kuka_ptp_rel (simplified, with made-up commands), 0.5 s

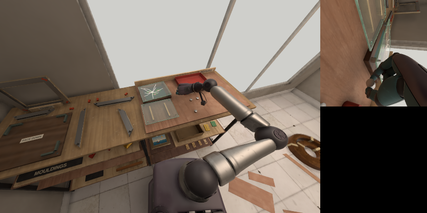R joints 70 85 97 98 -53 47 -97, 607 -26 59, 71 11 -70, -15 99 0, 5, tips 15 33 124, 16 61 125, 6 45 62, -10 43 56, -22 42 51. Torso joints 587. Base. Camera 19 148 609, 64 -3 -77, -5 -100 0

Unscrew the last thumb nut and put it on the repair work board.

PTP_REL {A1 0.89, A2 -3.82, A3 1.72, A4 -2.14, A5 4.47, A6 3.13, A7 6.10}
GRIP(0.0)
